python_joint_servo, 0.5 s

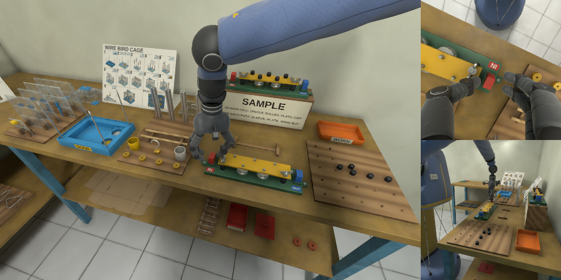R joints 118 1 -108 111 -63 20 85, 570 192 66, -1 0 -100, -42 91 1, 46, tips 0 -33 176, 15 35 178, -15 35 178. Torso joints 583. Camera 135 29 545, 69 27 -67, 36 -93 0
arm.servo_j([2.067, 0.025, -1.889, 1.942, -1.103, 0.356, 1.486])
arm.gripper.move(0.046)
arm.move_thumb(0.000, -0.033, 0.176)
arm.move_index(0.015, 0.035, 0.178)
arm.move_middle(-0.015, 0.035, 0.178)
torso.move(0.583)

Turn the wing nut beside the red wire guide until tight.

arm.servo_j([2.074, 0.082, -1.884, 2.032, -1.101, 0.330, 1.514])
arm.gripper.move(0.052)
arm.move_thumb(0.000, -0.039, 0.177)
torso.move(0.582)
